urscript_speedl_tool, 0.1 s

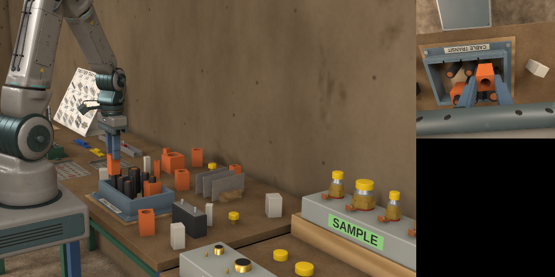R -278 477 1611, 0 100 0, -56 0 83, 29. Base. Camera 629, 0 26 97, 100 -1 0

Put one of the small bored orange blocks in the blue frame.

speedl(in_tool([0.006, 0.008, 0.067, 0.00, 0.00, 0.00]), a=5)
rq_move(254)
set_base([0.000, 0.000, 0.00])
